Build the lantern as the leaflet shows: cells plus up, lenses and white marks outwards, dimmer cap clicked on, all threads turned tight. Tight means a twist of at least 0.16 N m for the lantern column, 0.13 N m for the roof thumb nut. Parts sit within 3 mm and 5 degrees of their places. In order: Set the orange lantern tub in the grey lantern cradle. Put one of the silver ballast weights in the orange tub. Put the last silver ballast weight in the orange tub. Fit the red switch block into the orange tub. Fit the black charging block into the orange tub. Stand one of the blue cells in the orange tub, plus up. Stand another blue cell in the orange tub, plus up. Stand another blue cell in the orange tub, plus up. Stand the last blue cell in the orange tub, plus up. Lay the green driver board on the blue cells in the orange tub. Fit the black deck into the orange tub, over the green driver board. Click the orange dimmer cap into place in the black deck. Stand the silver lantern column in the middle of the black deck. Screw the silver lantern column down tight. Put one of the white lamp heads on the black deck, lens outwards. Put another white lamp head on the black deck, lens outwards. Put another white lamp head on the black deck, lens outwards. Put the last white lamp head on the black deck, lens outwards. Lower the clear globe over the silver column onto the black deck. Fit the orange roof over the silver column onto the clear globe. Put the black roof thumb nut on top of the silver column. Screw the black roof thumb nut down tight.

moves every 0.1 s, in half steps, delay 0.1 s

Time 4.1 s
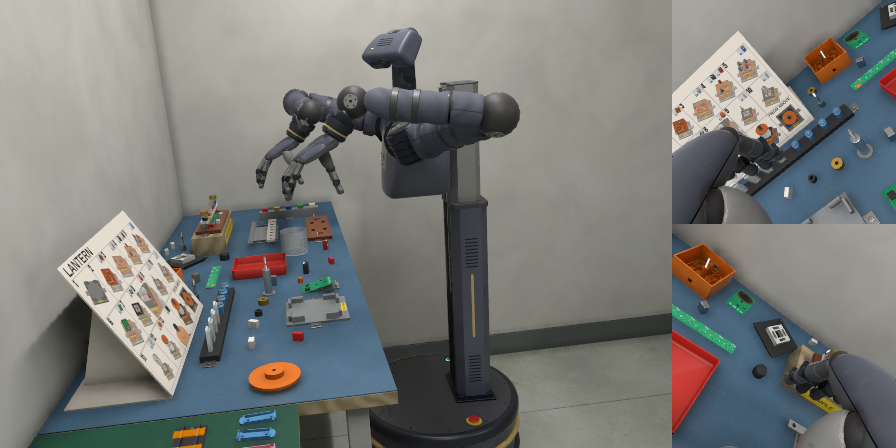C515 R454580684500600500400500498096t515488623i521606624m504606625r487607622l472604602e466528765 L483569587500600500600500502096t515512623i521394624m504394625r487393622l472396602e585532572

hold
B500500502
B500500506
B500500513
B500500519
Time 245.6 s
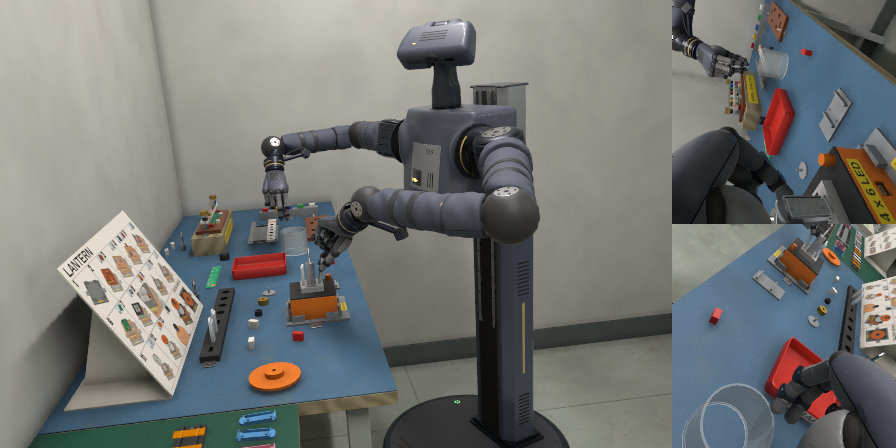C515 R453607693500600500508500400030t515524624i523569625m506569625r490540566l478539560e519558749 L484607571445583504507509401008t515469624i515438625m507455563r490458556l478458551e565565488

L491502505491500482500
L491504505491500485500
L491504505493500486500
L492504504496500492500
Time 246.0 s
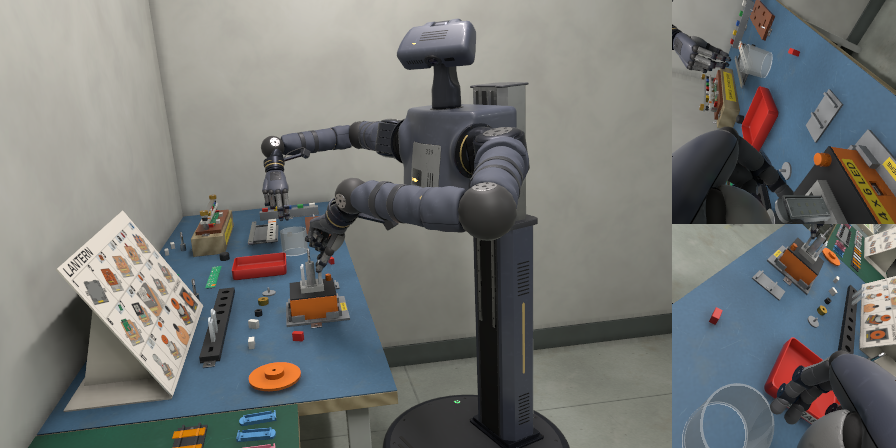C515 R453607693500600500508500400030t515524624i523569625m506569625r490540566l478539560e519558749 L483608571455589498508502400008t515469624i515438625m507455563r490458556l478458551e557563490

hold
hold
L502500501500500500500t500486496i502513496r500499500
Lt500493498i501506498
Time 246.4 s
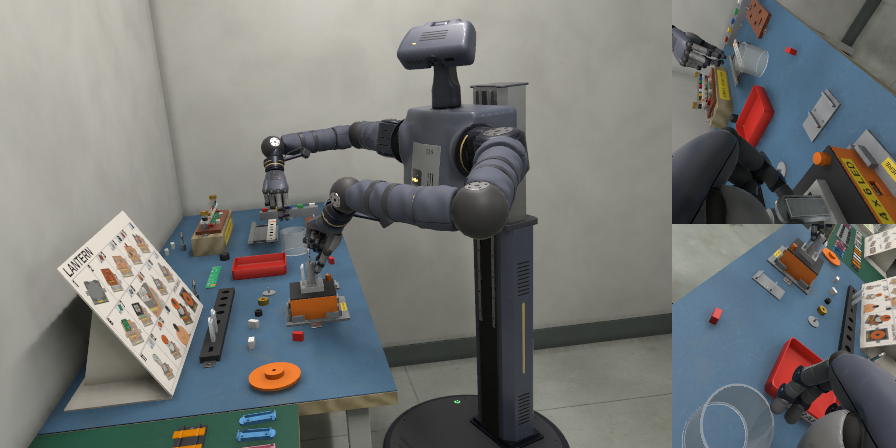C515 R453607693500600500508500400030t515524624i523569625m506569625r490540566l478539560e519558749 L482608572456590498508501400008t515469624i515438625m507455563r490458556l478458551e556562490

L500502500t501500500i500499500r500501500
Lt501502500i500499500r500501500
Lt501503500i500498500
Lt500504500i500497500
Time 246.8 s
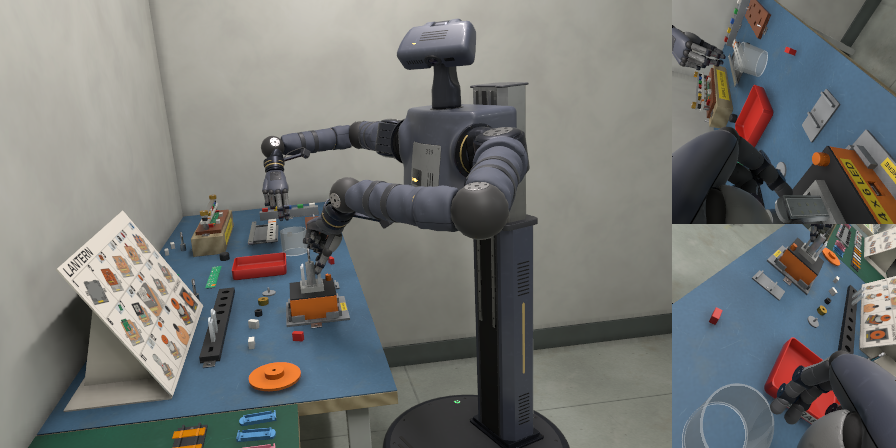C515 R453607693500600500508500400030t515524624i523569625m506569625r490540566l478539560e519558749 L482609572456590498507501400011t515471624i515436625m507455563r490458556l478458551e556563490

L500498500t500505500i500495500m500501503r500501502l500501502
L504484501m500502505r500501503l500501503
L508466499m500500506r500501507l501502506
L508446499m500500506r500501506l501501503
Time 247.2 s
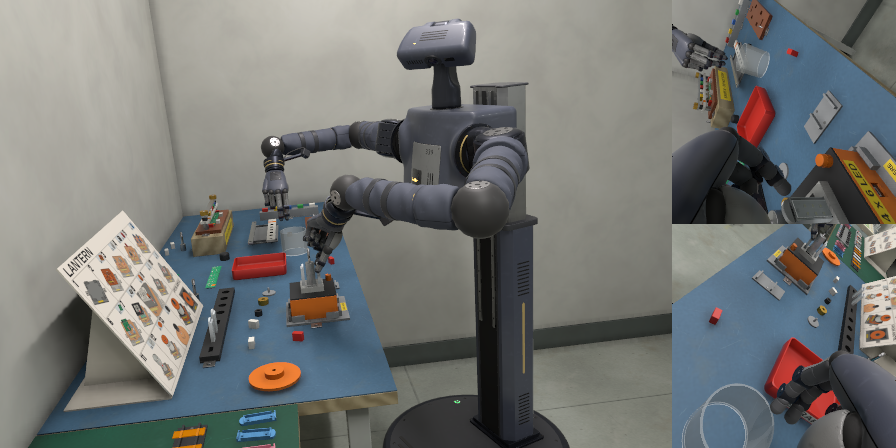C515 R453607693500600500508500400030t515524624i523569625m506569625r490540566l478539560e519558749 L483605572456590498508501400017t515476624i515431625m507456567r490459560l478460554e557561490

L498432496m500500503
L467436483m500500502r500500502l500500502
L433450471500500497500m500500502r500500502e463476514
L409474462r500500502e452484520
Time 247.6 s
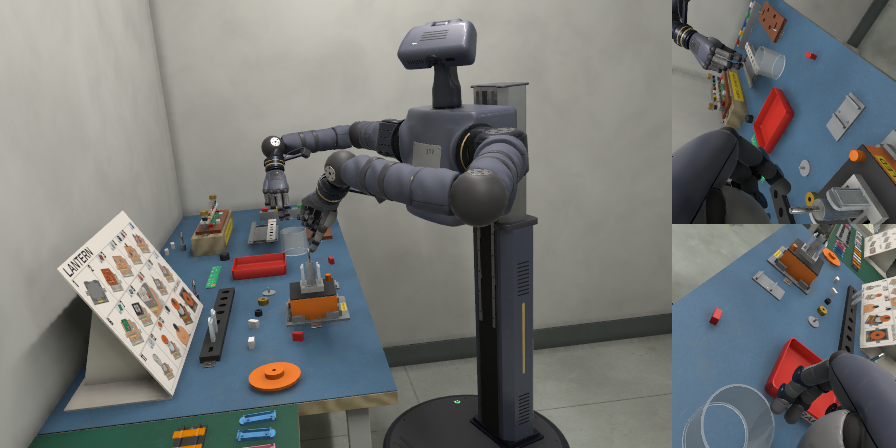C515 R453607693500600500508500400030t515524624i523569625m506569625r490540566l478539560e519559749 L476592568457590498508501400018t515476624i515430625m507456571r490460564l478460557e553556491

L402498459m500500502l500500502
L403516457m500500502
L406528457498498499500
L406534460l501501501
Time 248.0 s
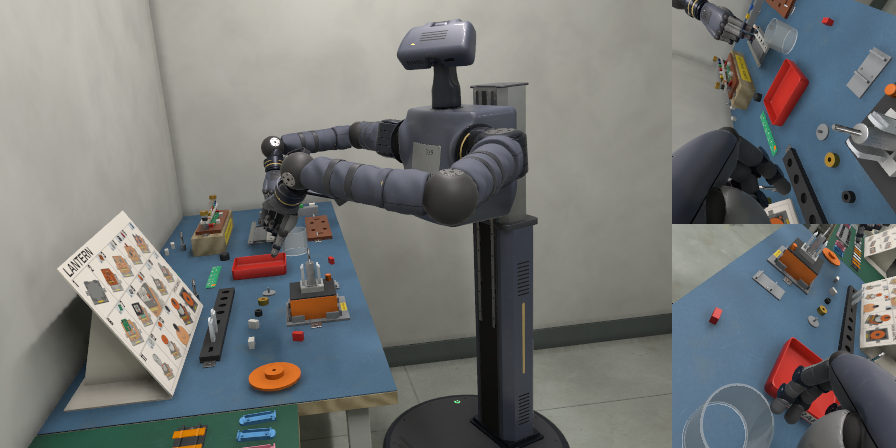C515 R453607693500600500508500400030t515524624i523569625m506569625r490540566l478539560e519558749 L455594559458591498508501400018t515476624i515430625m507457574r490460566l478460559e542558497

L408538461e444518540
L409544459498500499500e445516545
L412546462e441516553
L427546469
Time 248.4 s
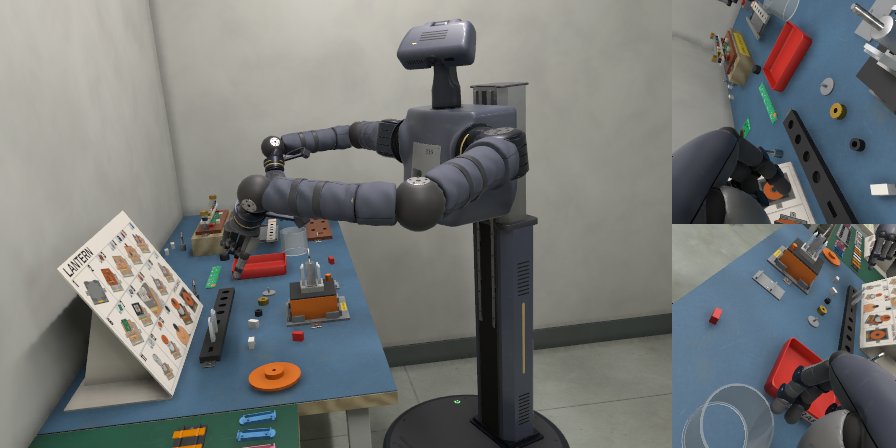C515 R453607693500600500508500400030t515524624i523569625m506569625r490540566l478539560e519558749 L435603551460591498508501400018t515476624i515430625m507456574r490460566l479461560e529562508

L442540476
L469524485
L489508494
hold
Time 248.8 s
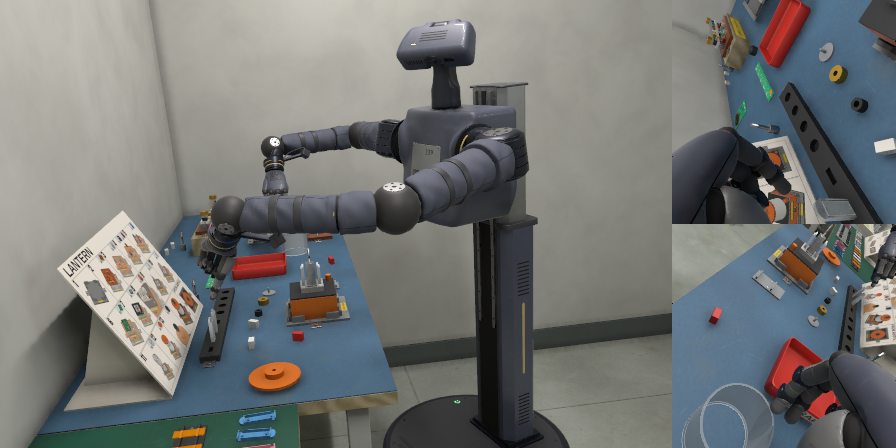C515 R453607693500600500508500400030t515524624i523569625m506569625r490540566l478539560e519558749 L427609548459591497508501400018t515476624i515430625m507456574r490460566l479461560e523565514

hold
L491524505t500499500i500501500
L482546509t500495499i500505499l500500499
L484552510t500499500i500501500l500499500
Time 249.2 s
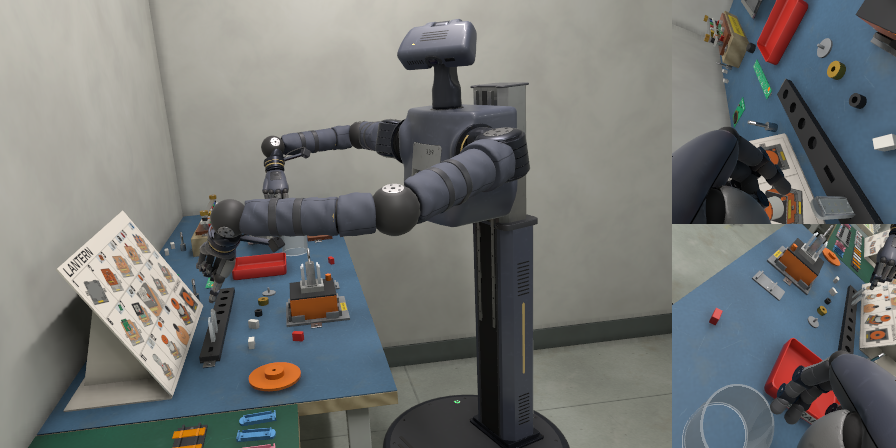C515 R453607693500600500508500400030t515524624i523569625m506569625r490540566l478539560e519558749 L426614549459591497508500400016t515475624i515432625m507456574r490460566l479461560e522567517

L491544505l500499500
L497534500l500500501
L500524497l500501500
L500514500
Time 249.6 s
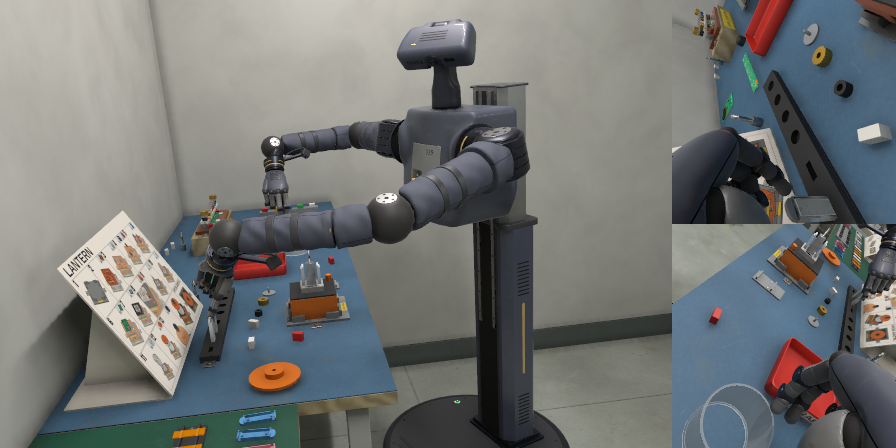C515 R453607693500600500508500400030t515524624i523569625m506569625r490540566l478539560e519558749 L424621549459591497508501400016t515475624i515432625m507456574r490460566l479461560e520571520

hold
hold
hold
Lt500496500i500504500
L503502500t500492500i500508500
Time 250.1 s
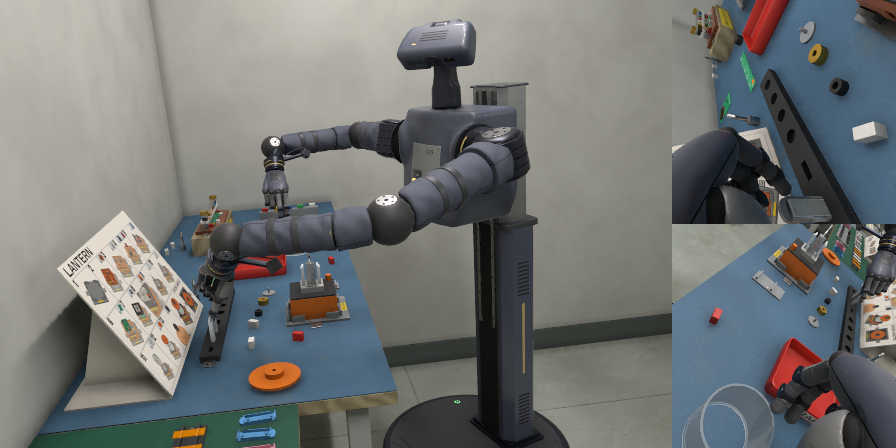C515 R453607693500600500508500400030t515524624i523569625m506569625r490540566l478539560e519558749 L424622549459591497508500400015t515474624i515432625m507456574r490460566l478461560e520571520

Lt500495499i500505499
Lt500498500i500503500
Lt500497499i500505499
L500498500t501491498i501510498m500500498r500499498l501499498
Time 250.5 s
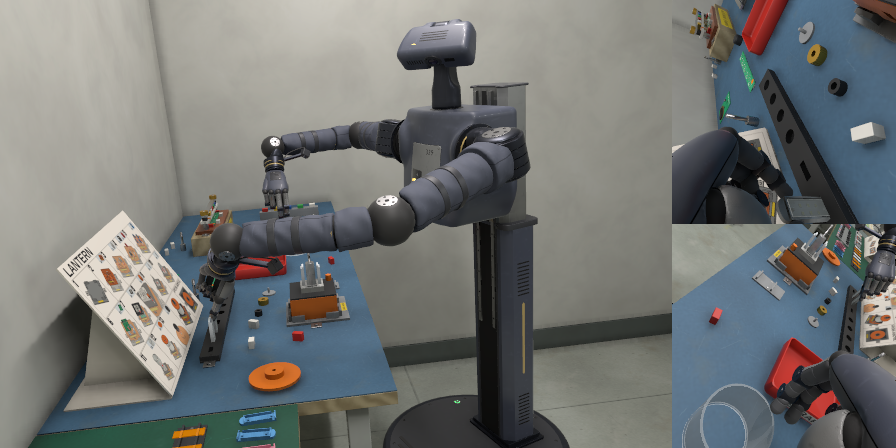C515 R453607693500600500508500400030t515524624i523569625m506569625r490540566l478539560e519558749 L425622549459591497508500400009t515471624i515437626m507456574r490460566l478461560e521572520

L500492500t501486496i502514495m500500497r500500497
L500486500m500500497r500500497l501500497
L500476500t501485496i502514496m500500497r500500497l501500497
L500466500i502513496m500500497r500500497e501476493
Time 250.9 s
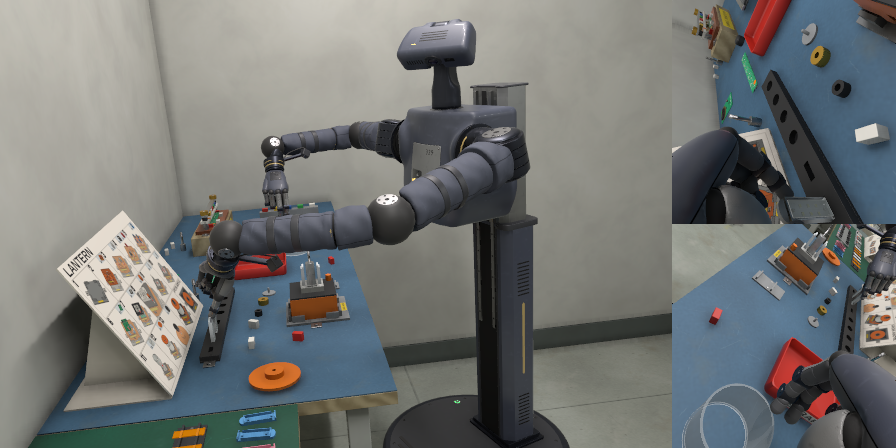C515 R453607693500600500508500400030t515524624i523569625m506569625r490540566l478539560e519558749 L425620550459591497508500400007t515470624i515438625m507456570r490460562l479461556e521570519

L500454500500496500500m500500497r500500497l500500498
L504446501500492500500t502486496m500500497r500500497l500500498
L518450512501480506500
L534460525501466508500m500500497r500499498l500499498
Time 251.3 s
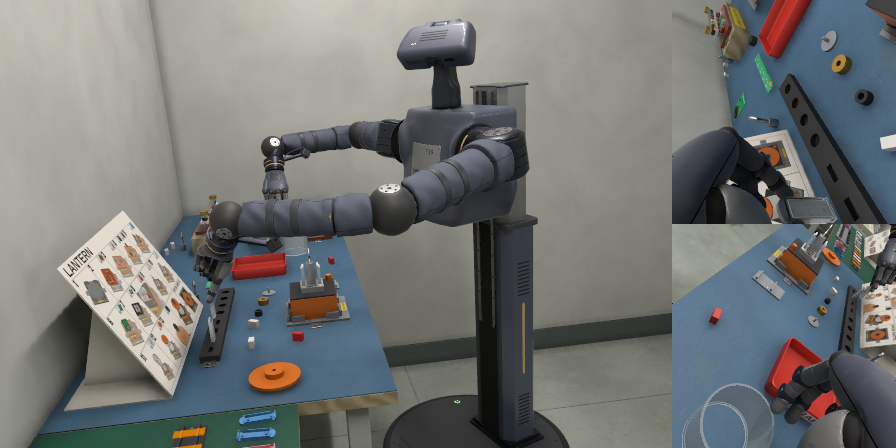C515 R453607693500600500508500400030t515524624i523569625m506569625r490540566l478539560e519558749 L426609551458591494516500401007t515469624i515438625m507456567r490460559l479460554e524565514

L546470532502460510500
L551474536503458513500m500500497r500499498l500499498
L552478540503458513500
L553482543502460510500e530494476
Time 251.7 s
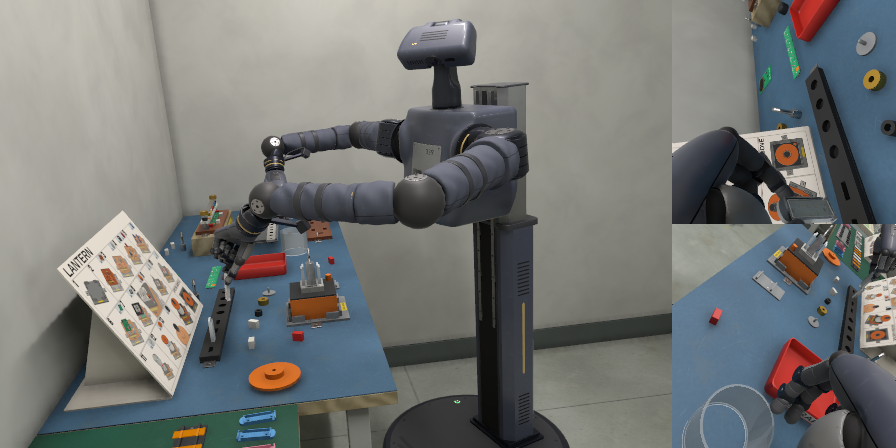C515 R453607693500600500508500400030t515524624i523569625m506569625r490540566l478539560e519558749 L436603557454587481545504411007t515469624i515438625m507456564r490459557l478459551e534557503

L551484542501458511500m500499499r499498499l500499499e515528491
L552484540498454512500e503536503
Re500502500 L559480545497448513500e485526516
L564480552496442515500e461520535
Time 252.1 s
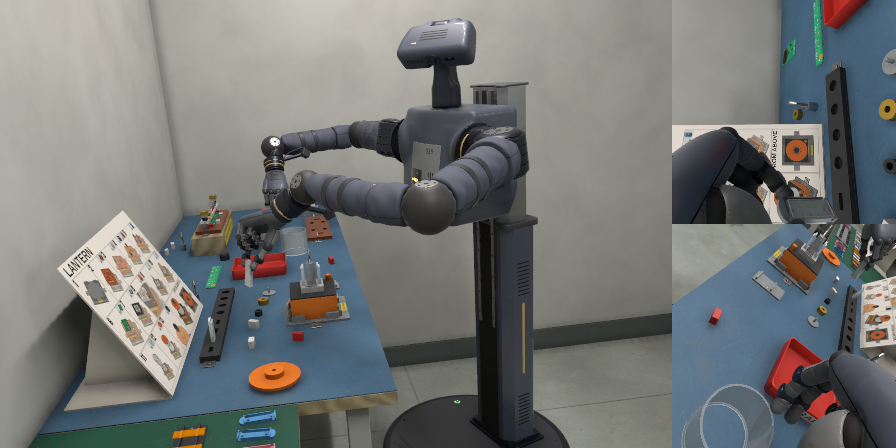C515 R453606693500600500508500400030t515524624i523569625m506569625r490540566l478539560e519558749 L447600565456583467568507427008t515469624i515438625m507455563r490457556l478458551e536562501

L564482555493440515500e440514554
L564482555491440514500e424498575
L567488554488440511500e413490597
L560490549487446510500
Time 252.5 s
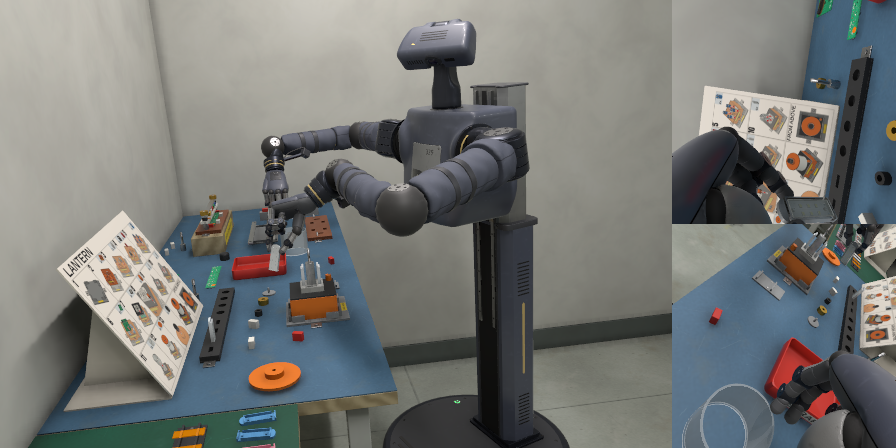C515 R453607693500600500508500400030t515524624i523569625m506569625r490540566l478539560e519558749 L463596576468576444593515467008t515469624i515438625m507455563r490457556l478458551e521564517

L550494543489456507500e433462598
Re500500500 L541498539490462502500e442378597
L537502530490464502500e455336605
L535514521490464502500e473370609
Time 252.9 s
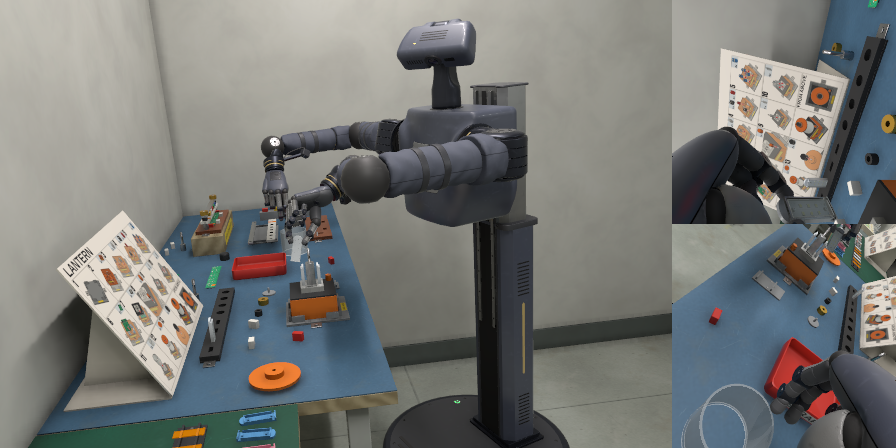C515 R453607693500600500508500400030t515524624i523569625m506569625r490540566l478539560e519558749 L473595584482571432598518494008t515469624i515438625m507455563r490457556l478458551e509544538

L531526510490468502500e484426595
L518534491494482501500
L506538477
L503534474501498498500e499528479
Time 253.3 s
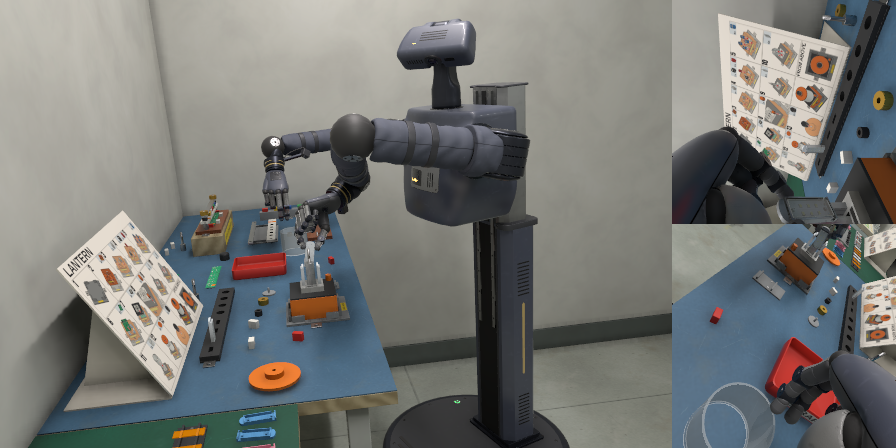C515 R453607693500600500508500400030t515524624i523569625m506569625r490540566l478539560e519558749 L478602583491568427598520507008t515469624i515438625m507455563r490457556l478458551e507537548

L502524481e500526484
L501512493
hold
hold
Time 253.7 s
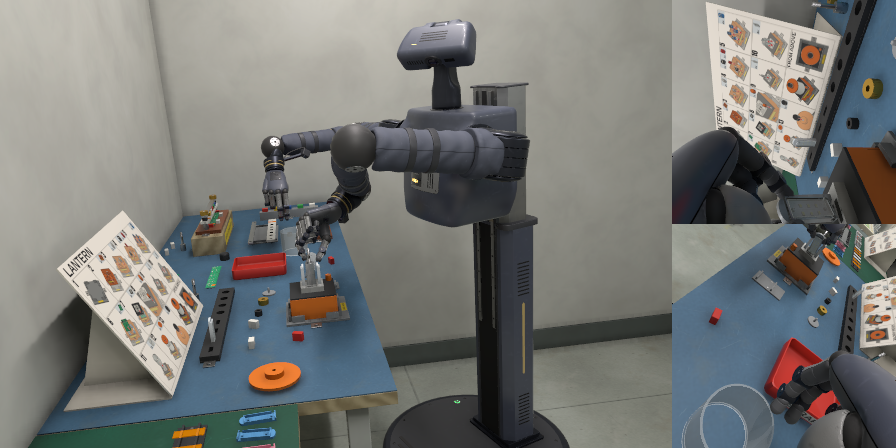C515 R453607693500600500508500400030t515524624i523569625m506569625r490540566l478539560e519559749 L478605581492568427598520507008t515469624i515438625m507455563r490457556l478458551e507540546

hold
hold
L500504500503500500500
L500508500504500498500e500520487
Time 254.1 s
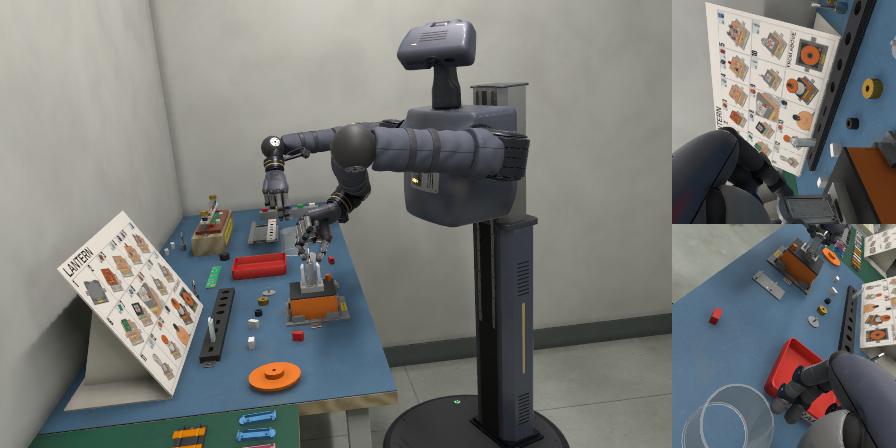C515 R453607693500600500508500400030t515524624i523569625m506569625r490540566l478539560e519559749 L478606581492568427598519508008t515469624i515438625m507455563r490457556l478458551e507540546

L502506501506502499500e501522483
L503502500508502499500e504516480
L505500497514502499500
L505498494518504500500
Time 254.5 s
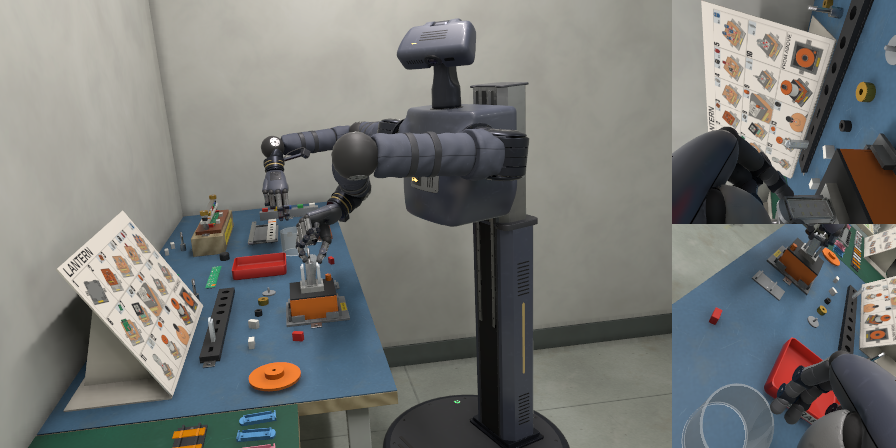C515 R453607693500600500508500400030t515524624i523569625m506569625r490540566l478539560e519558749 L479607581492573432598518508008t515469624i515438625m507455563r490457556l478458551e508544541

L502496491519504495500e517482460
L499498489519502490500e519478461
L496498489519502490500
L496500489519502490500
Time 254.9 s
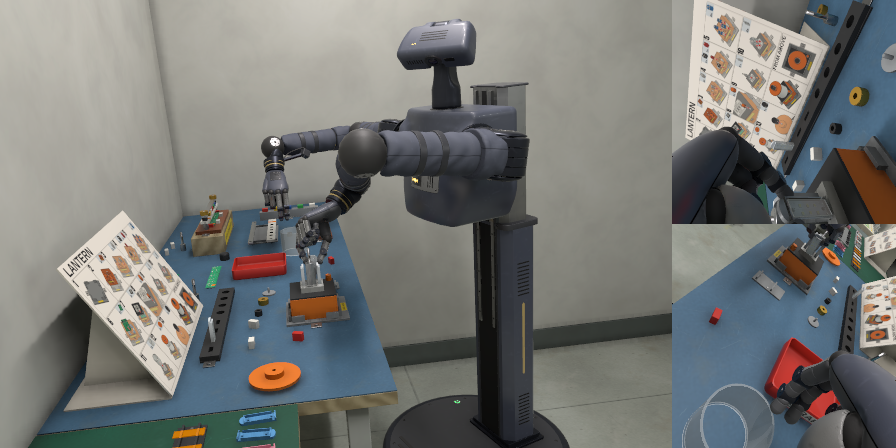C515 R453607693500600500508500400030t515524624i523569625m506569625r490540566l478539560e519559749 L478606579495582444599511507008t515469624i515438625m507455563r490457556l478458551e512541532

L495504488519502490500
L495504488519502490500
L495504488516500493500
L496504489512500495500
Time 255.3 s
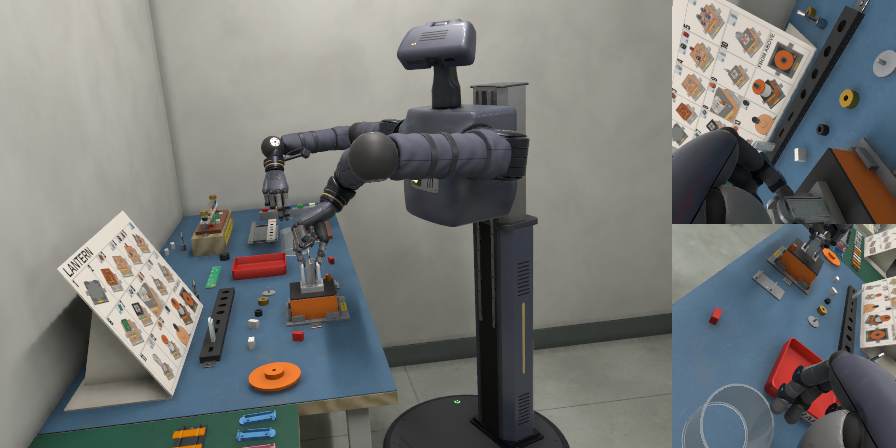C515 R453607693500600500508500400030t515524624i523569625m506569625r490540566l478539560e519559749 L477608577501589455600503507008t515469624i515438625m507455563r490457556l478458551e516543524

L498504493508500496500
hold
L498500499t500486496
hold
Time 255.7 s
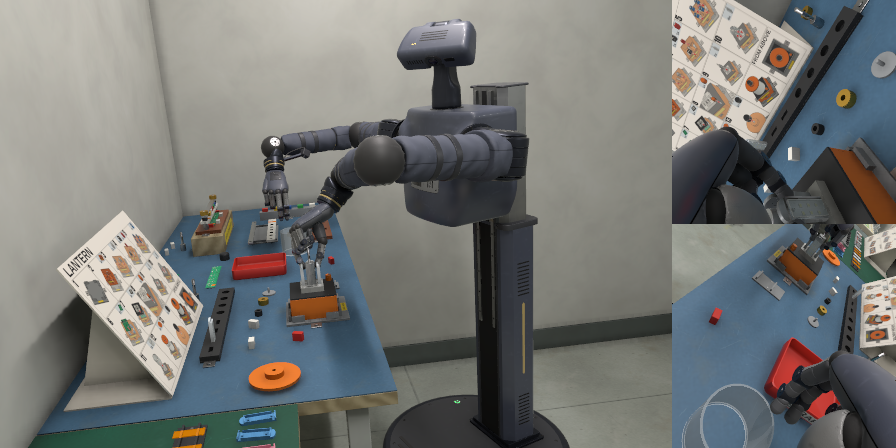C515 R453607693500600500508500400030t515524624i523569625m506569625r490540566l478539560e519559749 L477608577502591458600501507008t515469624i515438625m507455563r490457556l478458551e518543522

L500500500
hold
Lt501491497i502509497
L500502500t500498500i500502500
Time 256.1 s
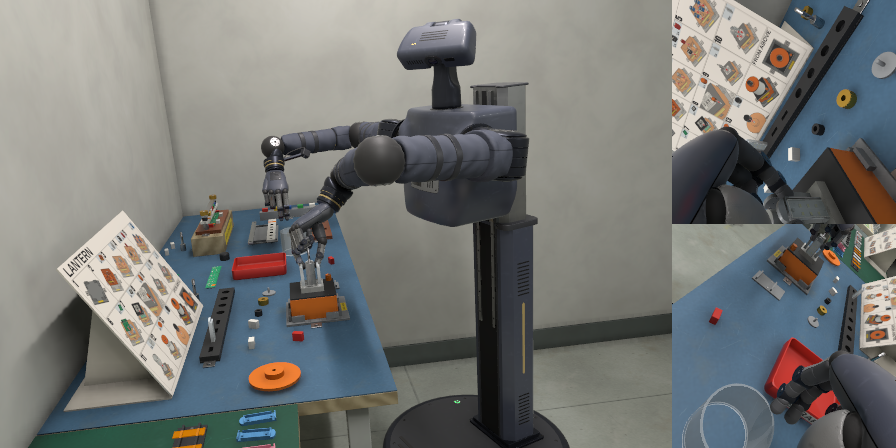C515 R453607693500600500508500400030t515524624i523569625m506569625r490540566l478539560e519559749 L477608577502591458600501507008t514469624i515438625m507455563r490457556l478458551e518543522

Lt500501500i500499500
Lt500502500i499498500
Lt500503500i500497500
Lt500505500i500495500m500500501r500500501l500500501
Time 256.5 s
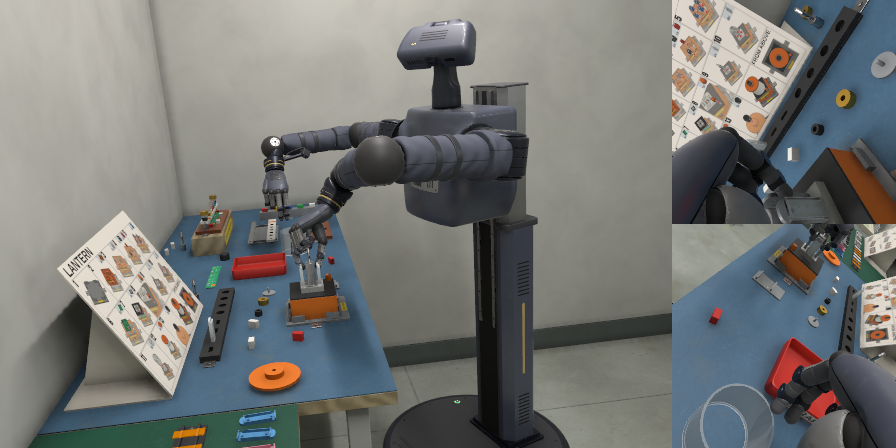C515 R453607693500600500508500400030t515524624i523569625m506569625r490540566l478539560e519559749 L477608577502591458600501507012t514472624i515435626m507455563r490457556l478458551e518543522

L502496501i500495500m500501505r500500503l500502504
L501480506t501503500m499501506r500501503l501503504
L498462509502498501500m499500506r500502506l500501504
L496448507504490501500m500500506r500501504l501500502e501470508
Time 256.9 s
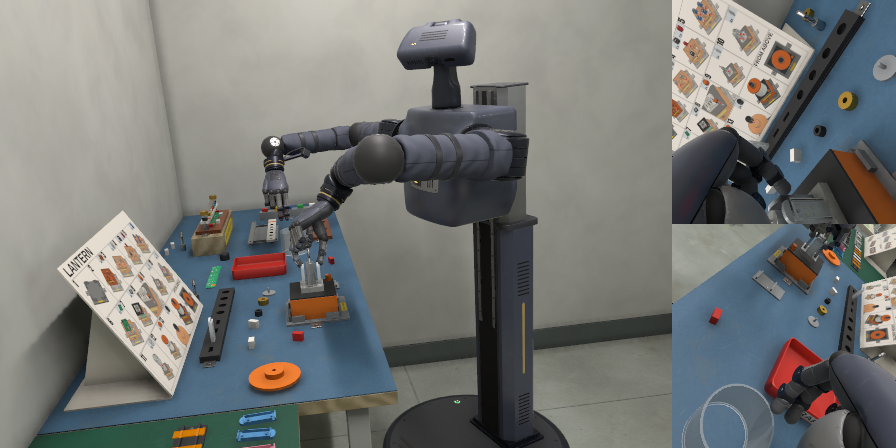C515 R453607693500600500508500400030t515524624i523569625m506569625r490540566l478539560e519559749 L477604578502591459600501508018t515476624i515430626m506456569r490459560l478461555e518542522

L490442500507478501500m500500505r500500504l501500502
L472442480513462503500m500501503r500500502l501500502
L455454460519450505500m500500502r500500502
L440474443522444508500r500500502l500500502
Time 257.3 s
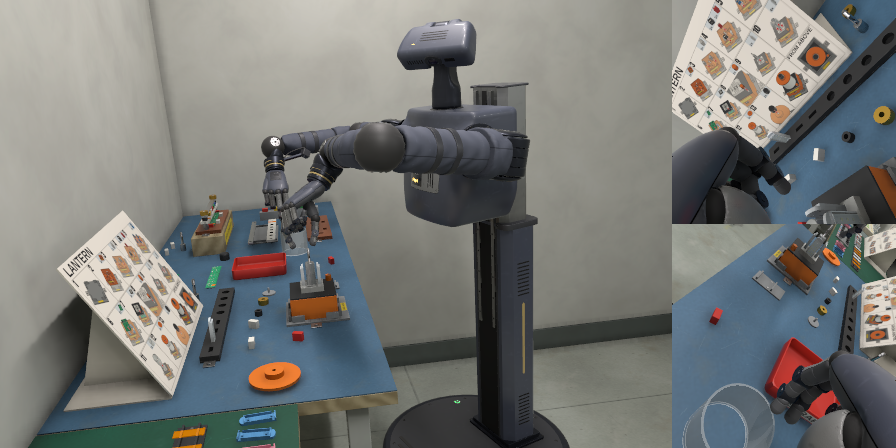C515 R453607693500600500508500400030t515524624i523569625m506569625r490540566l478539560e519559749 L471593574509595469594501534018t515476624i515430626m506457573r490459564l479460557e519538522

L433492437522442511500
L433506437521440515500r500501501e501520493
L434514438517440517500r500501501l500500501e498522496
L436522440516442518500e492528504
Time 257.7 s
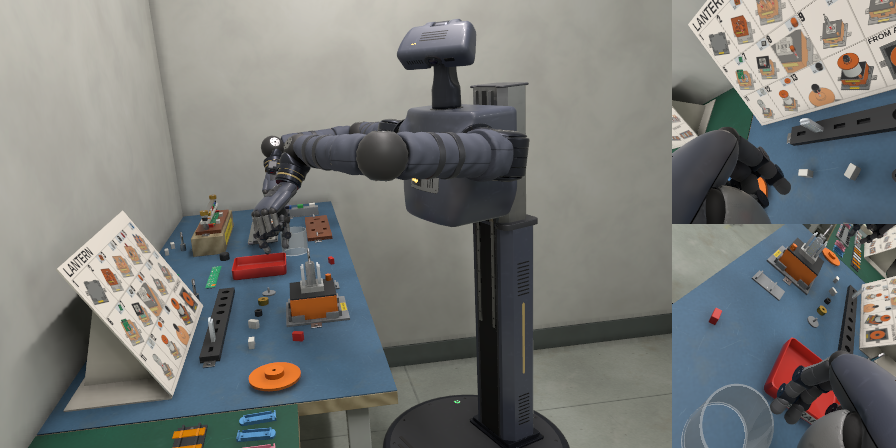C515 R453607693500600500508500400030t515524624i523569625m506569625r490540566l478539560e519558749 L457593562510599490570500571018t515476624i515430626m507456574r490460566l478461559e519542520

L436526440515442520500e491528508
L439532442512440523500e489528514
L439536445509440523500
L441538449507442523500
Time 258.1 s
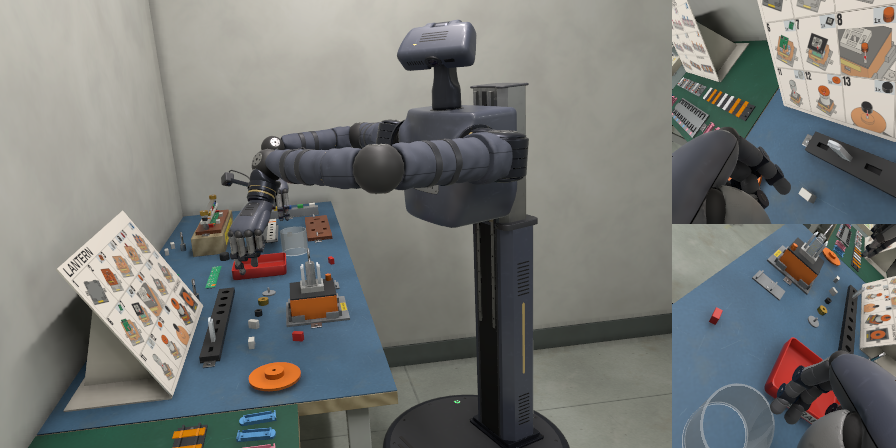C515 R453607693500600500508500400030t515524624i523569625m506569625r490540566l478539560e519559749 L442600550496600502532500595018t515476624i515430626m507456574r490460566l478461559e516549523

L447542451504444524500
L456544459499448523500
R500500500 L466538469499460517500
L481522485500478510500
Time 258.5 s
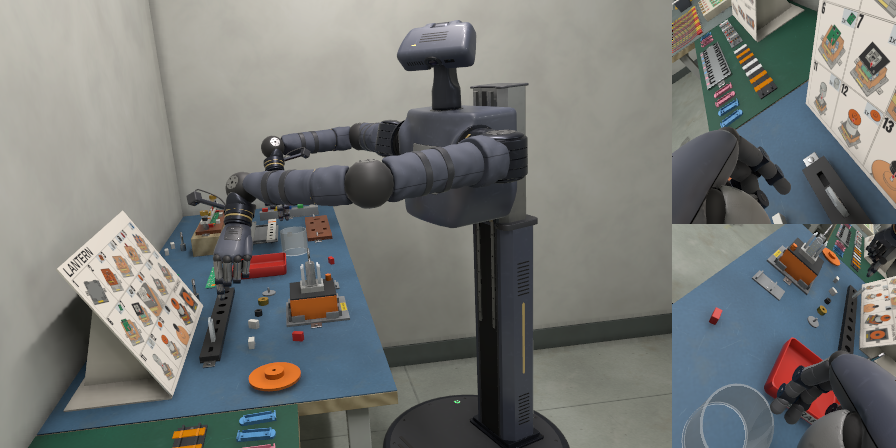C515 R453607693500600500508500400030t515524624i523569625m506569625r490540566l478539560e519559749 L432609541481598499495500600018t515476624i515430626m507456574r490460566l478461559e512556531

hold
hold
hold
L484518495t500499500i500501500
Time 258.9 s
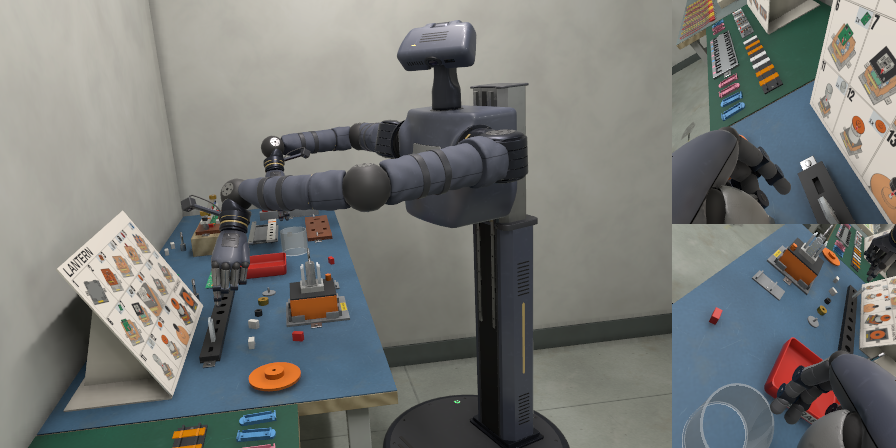C515 R453607693500600500508500400030t515524624i523569625m506569625r490540566l478539560e519559749 L431610540479598499491500600018t515476624i515430626m507456574r490460566l478461559e511557532

L466538491
L471546492
L485544496e492518522
L494534498
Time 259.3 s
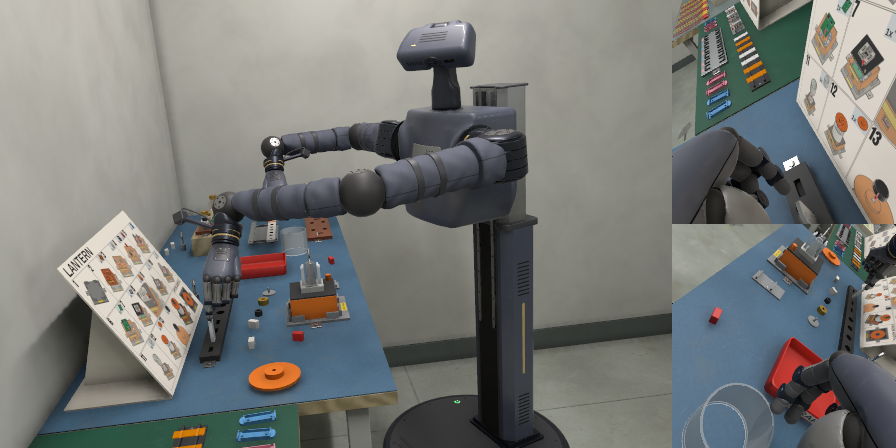C515 R453607693500600500508500400030t515524624i523569625m506569625r490540566l478539560e519559749 L425619538480598498491500600017t515475624i515431626m507456574r490460566l478461559e509562538

L498526499
L500514500
hold
L500500500
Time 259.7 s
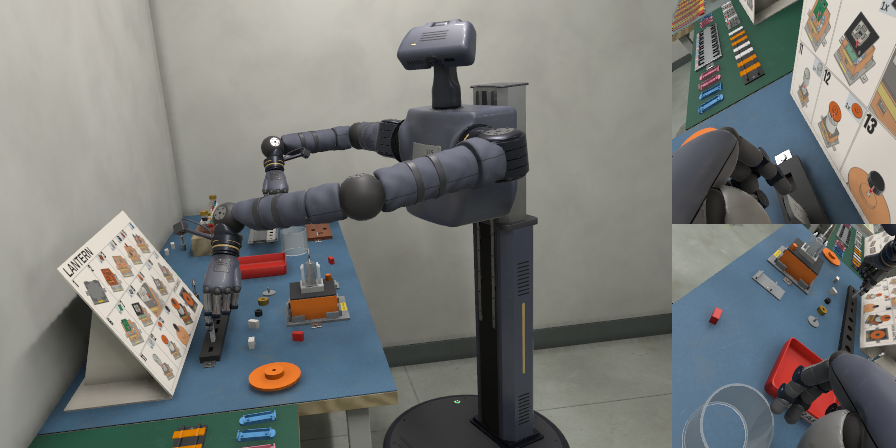C515 R453607693500600500508500400030t515524624i523569625m506569625r490540566l478539560e519559749 L425622539479598499492500600017t515475624i515431626m507456574r490460566l478461559e509563539

hold
Lt500496500i500505500
Lt500490500i500506500
L501502498t500490500i500506500
Lt500496500i501507500
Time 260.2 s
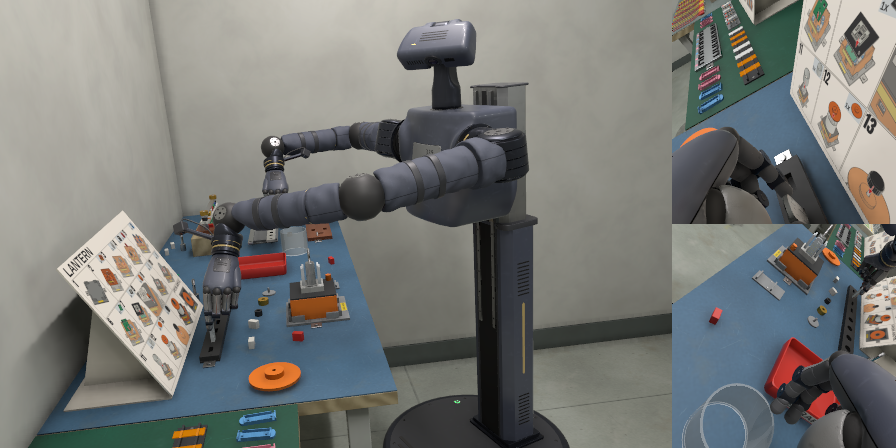C515 R453607693500600500508500400030t515524624i523569625m506569625r490540566l478539560e519559749 L425622538479598499492500600009t515469625i515435626m507456574r490460566l478461559e509563539

Lt500499499i501506498
Lt501493497i502511496m500500498r500500498l501500498
Lt502486495i502514495m500500497r500500497
L500494500t502484495m500500497r500500497l501500497
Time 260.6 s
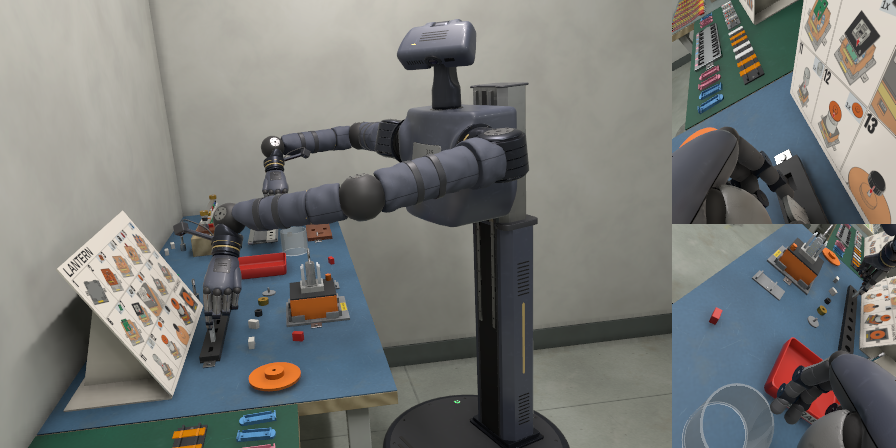C515 R453607693500600500508500400030t515524624i523569625m506569625r490540566l478539560e519559749 L425622538479598498492500600007t515470624i516438625m507456572r490460564l479461558e509564539

L500486500m500500497r500500497
L500476500t501486496m500500497r500500497l501500498
L500466500m500500497r500500497l501500498
L501452498500502500500m500500497r500500497l500500498
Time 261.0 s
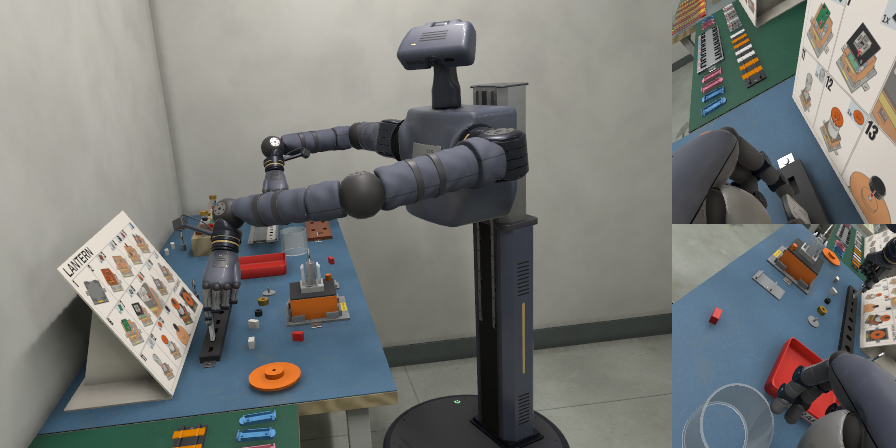C515 R453607693500600500508500400030t515524624i523569625m506569625r490540566l478539560e519559749 L425618538479598498492500600007t515469624i516438625m507456569r490460561l479460555e509561538

L504444501499506502500
L519448505498522506500m500500497r500499497l500500498
L538458510495538509500e544466412
L555464514496548512500m500500497l500499498
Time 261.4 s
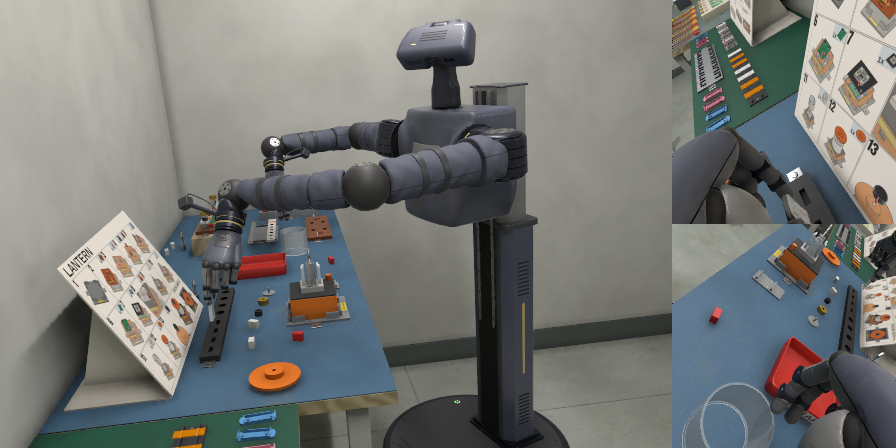C515 R453607693500600500508500400030t515524624i523569625m506569625r490540566l478539560e519559749 L429607540475597500507502600007t515469624i516438625m507456565r490460558l479460553e514555526

L569470517497554513500
L572474520499558514500t502486496m500499498r500499499l500499499
L573476521499560514500
L573478521501560514500e590494421
